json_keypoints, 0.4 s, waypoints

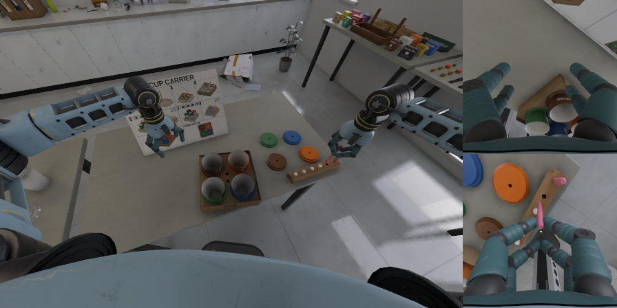R 491 -349 158, 0 0 -100, -55 -83 0, 4, tips 19 -10 130, 19 10 130, -19 6 129, -19 -6 129. L 463 278 152, 0 0 -100, 83 -55 0, 79, tips 19 48 131, 19 -47 131, -19 -48 131, -19 48 131. Base. Head 6 56. Camera 124 6 632, 55 6 -83, 10 -100 0
{"right": {"points": [491.1, -348.4, 278.4, 497.9, -338.8, 158.4, 484.8, -358.5, 158.4], "thumb": [18.6, -9.5, 130.2], "index": [18.6, 10.4, 130.4], "middle": [-18.6, 6.0, 128.9], "ring": [-18.6, -6.1, 128.8]}, "left": {"points": [463.4, 277.9, 272.1, 504.6, 250.5, 152.1, 422.3, 305.3, 152.1], "thumb": [18.7, 47.7, 130.9], "index": [18.6, -47.4, 131.1], "middle": [-18.6, -47.6, 131.1], "ring": [-18.6, 48.0, 131.2]}, "base": [0.0, 0.0, 0.000], "head": [0.100, 0.980]}

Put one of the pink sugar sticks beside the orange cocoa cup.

{"right": {"points": [461.1, -213.5, 350.9, 466.4, -205.3, 230.8, 455.3, -222.0, 230.9], "thumb": [18.6, -2.2, 127.3], "index": [18.6, -0.9, 125.4], "middle": [-18.6, -1.3, 125.8], "ring": [-18.6, 0.9, 125.3]}, "left": {"points": [463.5, 278.5, 272.0, 504.7, 251.0, 152.1, 422.4, 305.7, 151.9], "thumb": [18.7, 47.5, 130.9], "index": [18.6, -48.3, 131.0], "middle": [-18.6, -48.6, 131.0], "ring": [-18.6, 47.7, 131.3]}}
